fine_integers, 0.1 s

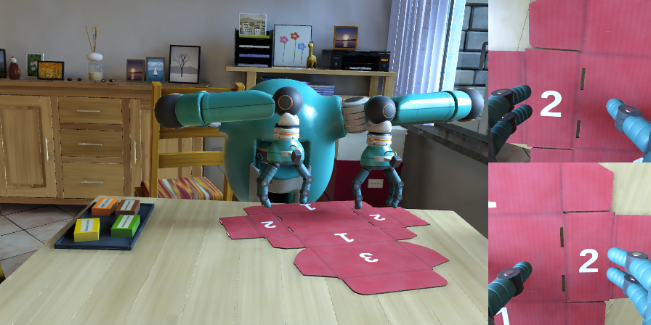R 518 -8 73, 8 2 -100, 32 -95 0, 79, tips 0 -48 145, 12 47 147, -12 47 147. L 447 229 54, 8 3 -100, 30 -95 0, 79, tips 0 48 146, 12 -48 147, -12 -48 147. Base. Camera 1584 -83 422, -97 -2 -24, -3 100 3
51761,-775,7320,-30856,-5073,-1268,7877,0,-4845,14521,1152,4742,14686,-1151,4742,14686,44714,22936,5395,-30877,-4815,-1323,7854,0,4800,14609,1151,-4764,14694,-1151,-4765,14694,0,0,0

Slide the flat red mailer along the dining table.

51761,-774,6420,-30853,-5060,-1267,7905,0,-4854,14516,1151,4809,14682,-1151,4809,14682,44715,22936,4795,-30877,-4818,-1323,7902,0,4832,14608,1151,-4803,14693,-1152,-4804,14693,-1,-3,-2
